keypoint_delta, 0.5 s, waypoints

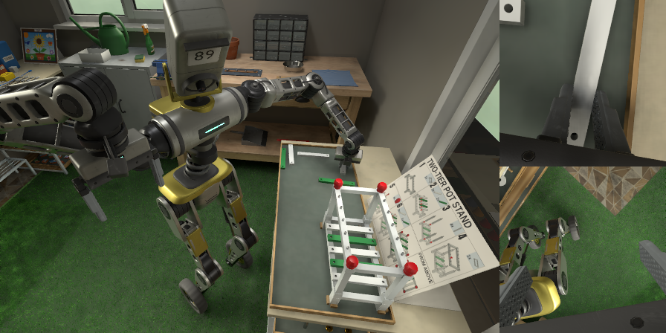R -232 370 343, 0 100 0, -69 0 -72, 110. L 445 818 945, 10 94 33, 96 0 -28, 21. Base. Camera 844, -1 66 76, 100 1 0

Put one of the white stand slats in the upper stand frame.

R500500500 L494436483483501503523501494 B500500500
